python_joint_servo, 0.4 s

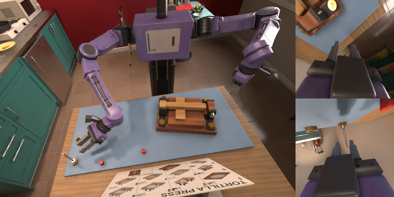R joints 102 32 46 76 11 93 95, 692 -407 89, 54 -76 -36, 82 56 4, 30. L joints 131 69 56 110 -41 -109 -68, 463 335 169, 0 0 -100, -65 76 0, 38. Torso joints 767. Base. Camera 950 -42 709, -65 -8 -76, -1 100 -9
right.servo_j([1.779, 0.567, 0.806, 1.332, 0.191, 1.617, 1.660])
right.gripper.move(0.030)
left.servo_j([2.285, 1.210, 0.970, 1.916, -0.716, -1.903, -1.185])
left.gripper.move(0.038)
torso.move(0.767)
base.move(0.000, 0.000, 0.000)

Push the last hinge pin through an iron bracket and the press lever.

right.servo_j([1.674, 0.535, 0.758, 1.213, 0.083, 1.531, 1.741])
left.servo_j([2.285, 1.210, 0.969, 1.917, -0.716, -1.904, -1.184])
